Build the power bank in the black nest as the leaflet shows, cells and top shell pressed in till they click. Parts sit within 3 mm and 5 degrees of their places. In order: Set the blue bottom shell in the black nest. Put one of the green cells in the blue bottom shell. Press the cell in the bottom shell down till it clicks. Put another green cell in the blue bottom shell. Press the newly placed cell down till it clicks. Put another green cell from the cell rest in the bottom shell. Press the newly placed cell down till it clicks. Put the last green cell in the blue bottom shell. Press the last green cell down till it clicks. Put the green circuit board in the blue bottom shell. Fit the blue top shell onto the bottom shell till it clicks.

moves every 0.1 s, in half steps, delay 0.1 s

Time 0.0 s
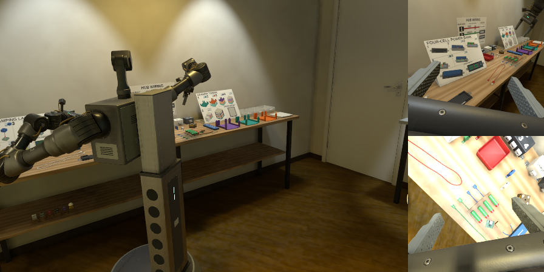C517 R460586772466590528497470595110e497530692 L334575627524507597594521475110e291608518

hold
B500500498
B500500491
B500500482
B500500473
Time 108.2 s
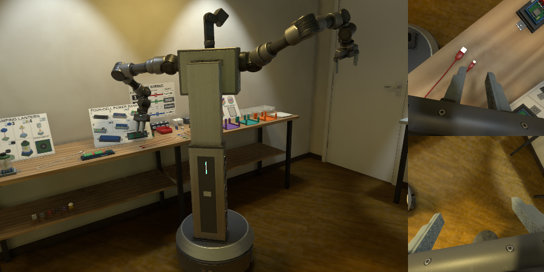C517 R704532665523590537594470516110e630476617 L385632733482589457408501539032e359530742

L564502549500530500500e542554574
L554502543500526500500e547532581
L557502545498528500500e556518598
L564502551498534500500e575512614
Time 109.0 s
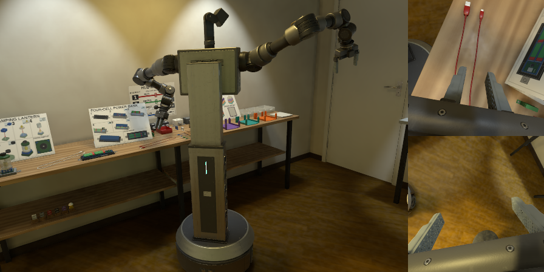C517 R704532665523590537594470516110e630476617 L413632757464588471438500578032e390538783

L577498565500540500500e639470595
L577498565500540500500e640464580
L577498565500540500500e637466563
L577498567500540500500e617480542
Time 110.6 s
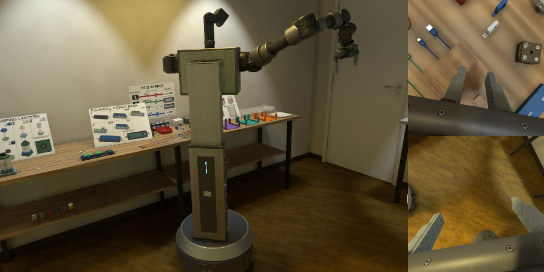C517 R704532665523590537594470516110e630476617 L480631813457588522547501588032e471524804

L583498564502540500500
L581498565502540500500
L583498564502540498500e532510488
L581496565500538498500e526516489
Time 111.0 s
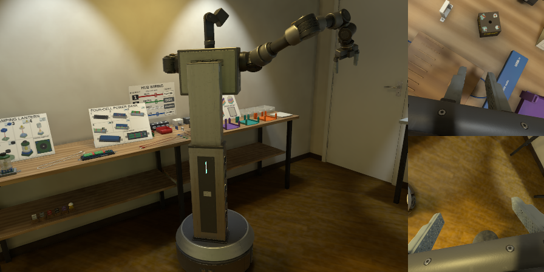C517 R704532665523590537594470516110e630476617 L497630826465588534570500571032e481525801

L575498558500536500500e520518488
L562498550502532500500e519518491
L543500533502522500500e511518494
L519500517
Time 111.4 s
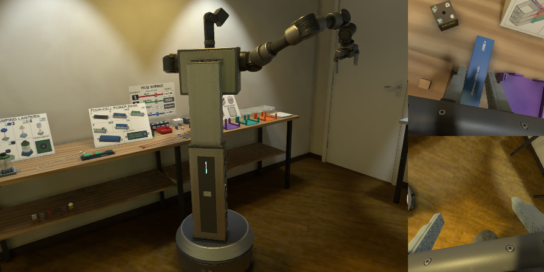C517 R704532665523590537594470517110e630477617 L510630837473587540584501554032e485529799

hold
hold
hold
L500500500
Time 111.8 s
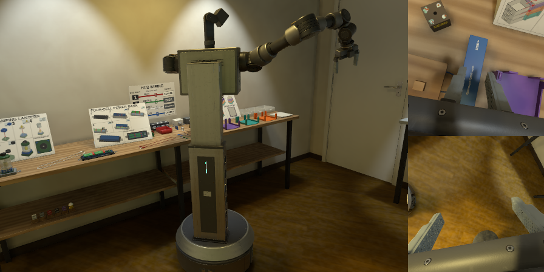C517 R704532665523590537594470516110e630477617 L511630837474587541584500554032e485529799

L500502500500500498528
L498510502e492514501
L495524505e490532500
L491542508e491546496
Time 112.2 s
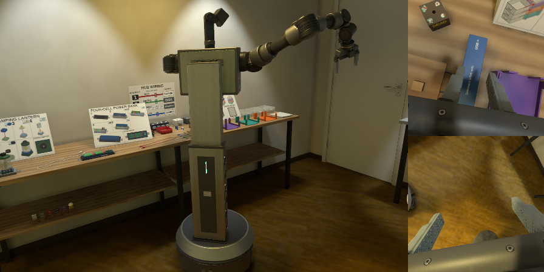C517 R704532665523590537594470516110e630476617 L511632838474588541584500554050e484532799

L492556512e490558490
L494568511e493568483
L493574507500502500500e498572478
L497566505
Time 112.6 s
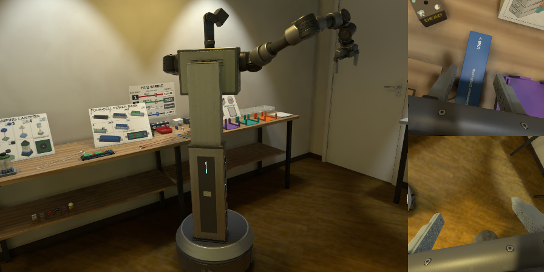C517 R704532665523590537594470516110e630476617 L509645840474588540585500553060e483546795

L498552502
L500536500
L500526500
L500514500
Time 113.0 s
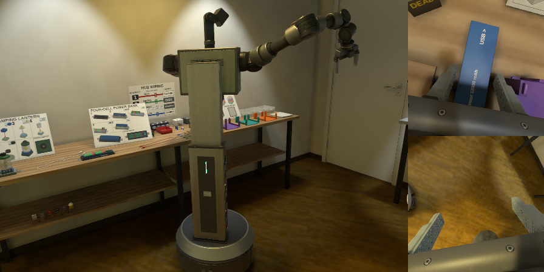C517 R704532665523590537594470516110e630476617 L509654840474588541585500553060e485553792

hold
hold
L498500500502500500460
L500500500502500500460
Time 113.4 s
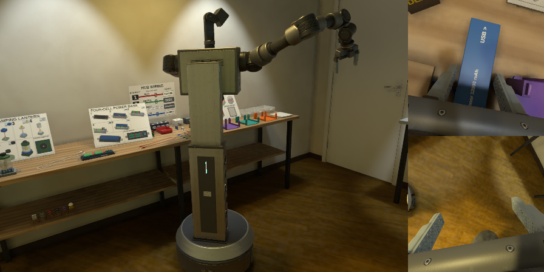C517 R704532665523590537594470516110e630476617 L509655840475588541585500553060e485553791

L500500500500500500460
L500500500498500500460
L500500500500500500490
L500500500500500500490
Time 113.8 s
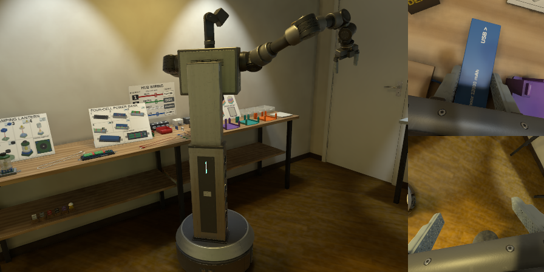C517 R704532665523590537594470516110e630476617 L509655840475588541585500553048e485553791

L498498500500500500490
L498482500
L496460501500502500500
L485436505500510498500
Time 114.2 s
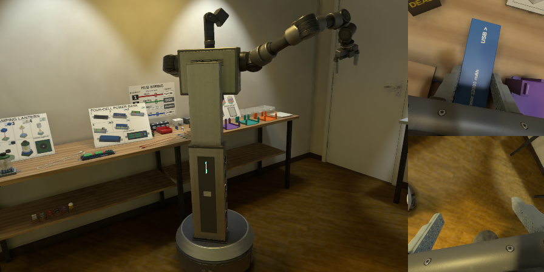C517 R704532665523590537594470516110e630476617 L509651840475587542585500552048e483550794

L463424509500518500500
L436430518498522500500
L412446522498524500500
L396464523498526500500
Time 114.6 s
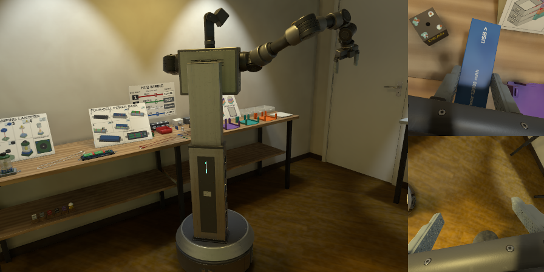C517 R704532665523590537594470516110e630476617 L497637843481588545592500539048e464536803

L390474520500526500500
L388482510500526500500e352480504
L389484496500526500500
L391488481500526498500e352486478
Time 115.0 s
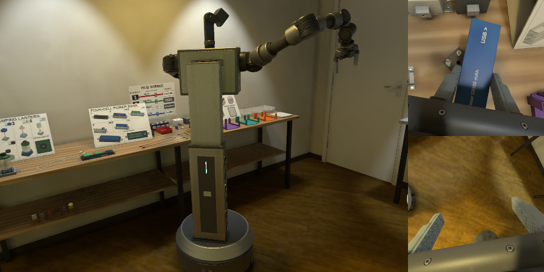C517 R704532665523590537594470517110e630477617 L474633845490588547598500521048e435530805

L395488468500526498500e351490464
L400492453500524500500e360494454
L406492442500524500500e361504438
L413494432500526500500e363502427
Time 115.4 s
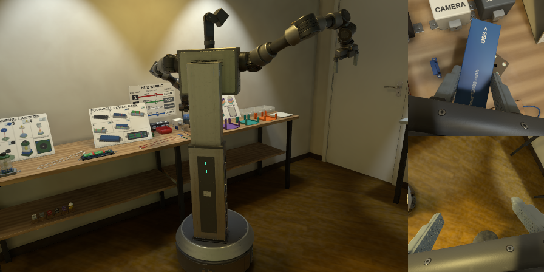C517 R704532665523590537594470516110e630476617 L453630836499588548600500503048e405529795

L420494429500524500500e376502421
L448494450500516500500e418502442
L480498481
hold
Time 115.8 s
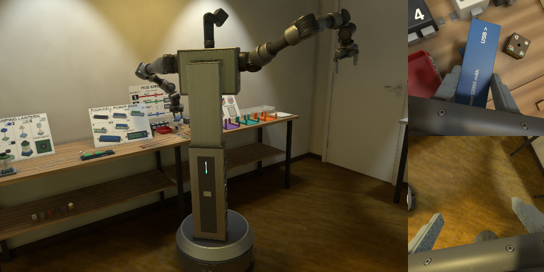C517 R704532664523590537594469516110e630477617 L442629826505587548600500491048e387529784

hold
hold
hold
B498500498
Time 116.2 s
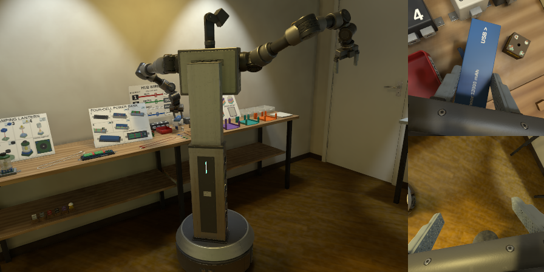C517 R705532665523590537594470517110e630477617 L442629826504588548600500491048e388529784

B493500492
L500498498 B485500483
B476501473
R500500488 L501494494 B467501463
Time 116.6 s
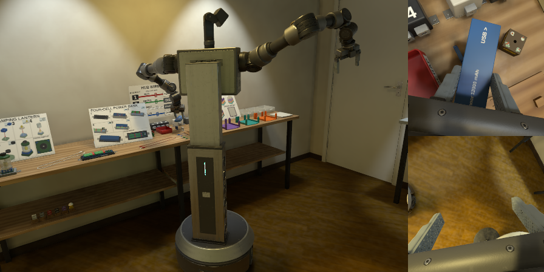C517 R702532651524590535595470512110e625476606 L447630824507588547599500486048e391529783

L501494494 B459502455
L499496494 B453502448
R495498495 B447503441
L500500500500502500500 B441504434
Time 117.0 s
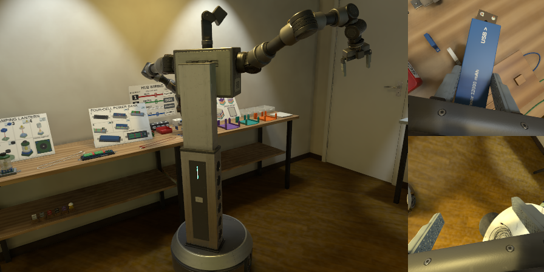C517 R689532601529590532595470497110e606476569 L465629812514588546596500471048e403529781

R497498494 B437504430
L500498498 B432504427
B431505425
B429505420
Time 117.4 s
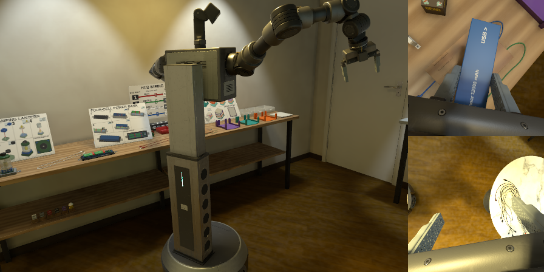C517 R658532536536590525592470477110e571476524 L486629791524588542587500450048e418529775

B429505420
B431505424
B432505425
B435505428
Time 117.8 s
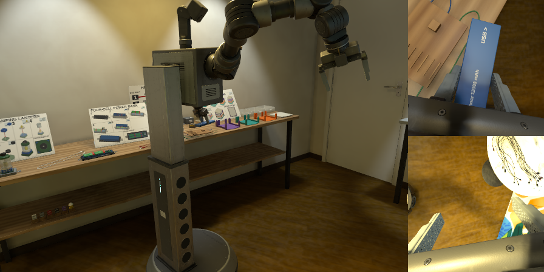C517 R610532476541590516584470455110e522476485 L502629765533588535573500431048e433529765

B439504433
B445504440
B451503447
R503498508 L501504506 B457503453
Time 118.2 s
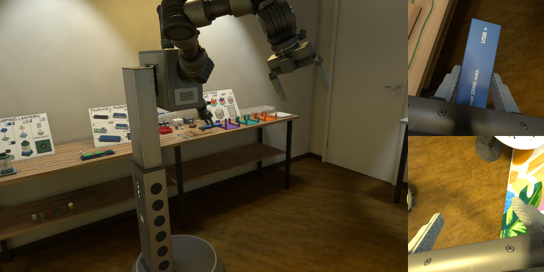C517 R561532437543590508574470440110e477476463 L511629741539588528558500419048e443529754

R505500507 B465502463
R505500505 B473502472
B481501481
L502502502 B490501491
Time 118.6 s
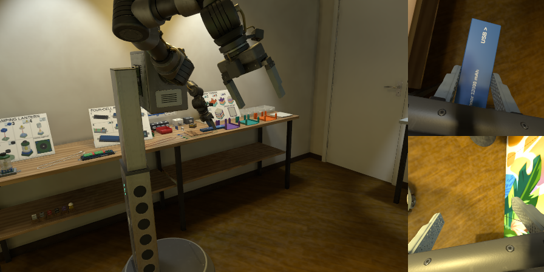C517 R535532422544590504568469434110e453477455 L512629729542587524550500414048e447529749

R509500506 L501504504 B495501498
L503504504 B492501501
B484501505
R493498495 B474501511
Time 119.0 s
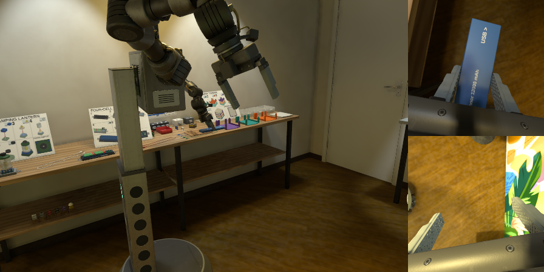C517 R533532421543590503568470434110e449477453 L510630728541588524550500413048e443529747

B465500519
B457500525
R496498501 L494498501500498500500 B450499527
B443498530
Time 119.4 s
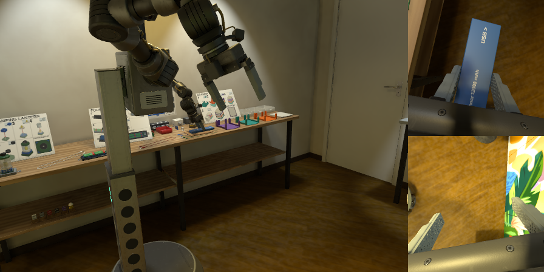C517 R523532418543590505571470437110e440476447 L486629724540588526555500416048e419529740

L498498500 B439498533
B435498532
B432497533
B430497534
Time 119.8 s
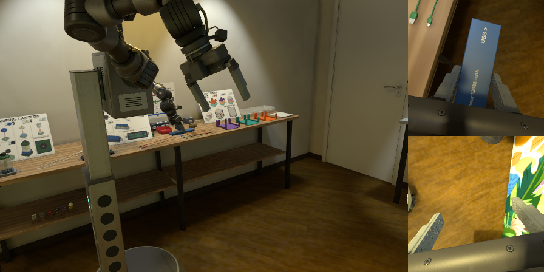C517 R513532416542590509577470443110e427476436 L448629717537588530562500422048e381529727

B430497532
B430497530
B433497529
R502502500 B436497527
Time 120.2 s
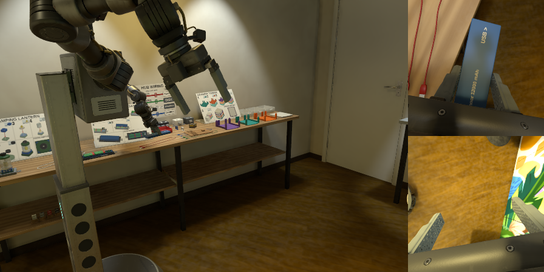C517 R502532411542590513582470451110e414476424 L409629705535588533569500428048e341529709

B440497524
B446498520
L504502501 B453498517
R502500500 B461498515
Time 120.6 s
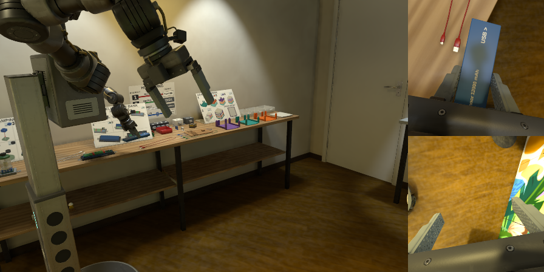C517 R492532406541590516585469456110e405476413 L380629693532588536574500433048e312529692

B469499511
B478499506
B487499504
hold
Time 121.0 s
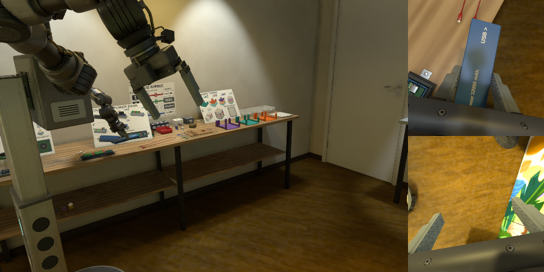C517 R488532403540590517586469459110e400476408 L368629687531588537576500435048e300529684

hold
hold
hold
hold
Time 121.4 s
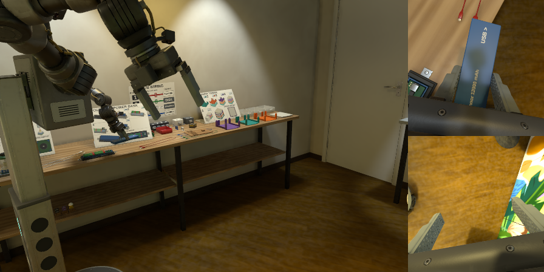C517 R489532404540590517586470459110e400476408 L369630687531588536576500435048e300529684

hold
hold
hold
hold
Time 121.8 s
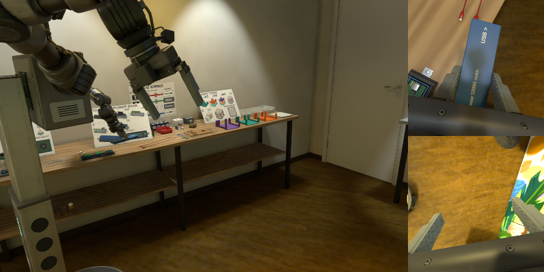C517 R488532403540590517586470459110e400476408 L368629687531588536576500435048e300529684

hold
L471498487500508500500 B500500500
L442496474500516500500
L414494463500522498500e380508475
